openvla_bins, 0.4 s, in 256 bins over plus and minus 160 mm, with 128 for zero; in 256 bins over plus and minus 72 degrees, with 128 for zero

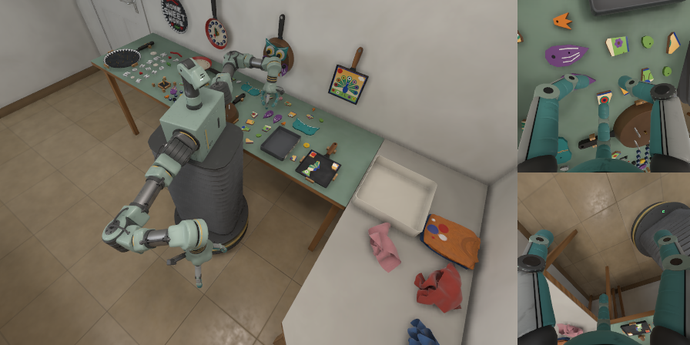R -198 314 906, -5 59 80, 2 -80 60, 142, tips 0 -82 147, 71 41 147, -71 41 147. L 56 -417 1569, -12 76 64, -22 61 -76, 49, tips 0 32 146, 28 -16 147, -28 -16 147. Base. Camera 1128, 5 -60 -80

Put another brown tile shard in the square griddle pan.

127 128 128 128 128 128 255 128 128 128 128 128 128 128 128 128 74 131 164 123 141 146 88 128 128 128 128 128 128 128 128 128 128 128 128
